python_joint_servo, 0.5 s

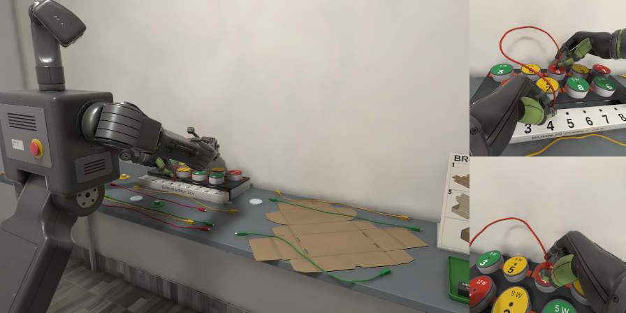R joints 64 5 -64 42 63 -21 38, 722 45 915, 19 66 -73, 97 -3 23, 9, tips 15 30 124, 15 64 125, 7 44 74, -10 40 66, -21 39 59. L joints 45 41 -63 94 30 -32 85, 582 95 873, 20 -66 -73, -98 -17 -11, 0, tips 18 -38 125, 17 -54 126, 7 -43 64, -9 -41 57, -21 -41 52. Torso joints 428. Base. Camera -524 -866 1339, 83 49 -26, 51 -86 0
right.servo_j([1.116, 0.095, -1.120, 0.728, 1.097, -0.371, 0.669])
right.gripper.move(0.009)
right.move_thumb(0.015, 0.030, 0.124)
right.move_index(0.015, 0.064, 0.125)
right.move_middle(0.007, 0.044, 0.074)
right.move_ring(-0.010, 0.040, 0.066)
right.move_little(-0.021, 0.039, 0.059)
left.servo_j([0.780, 0.711, -1.098, 1.633, 0.518, -0.550, 1.477])
left.gripper.move(0.000)
left.move_thumb(0.018, -0.038, 0.125)
left.move_index(0.017, -0.054, 0.126)
left.move_middle(0.007, -0.043, 0.064)
left.move_ring(-0.009, -0.041, 0.057)
left.move_little(-0.021, -0.041, 0.052)
torso.move(0.428)
base.move(0.000, 0.000, 0.000)

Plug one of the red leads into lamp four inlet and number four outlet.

right.servo_j([1.118, 0.091, -1.119, 0.720, 1.105, -0.371, 0.660])
right.gripper.move(0.010)
right.move_thumb(0.015, 0.029, 0.124)
right.move_middle(0.006, 0.044, 0.074)
right.move_ring(-0.010, 0.040, 0.065)
left.servo_j([0.768, 0.720, -1.121, 1.599, 0.528, -0.499, 1.443])
left.move_thumb(0.017, -0.058, 0.118)
left.move_index(0.020, -0.034, 0.118)
left.move_middle(0.007, -0.044, 0.063)
left.move_ring(-0.010, -0.043, 0.056)
left.move_little(-0.021, -0.042, 0.051)
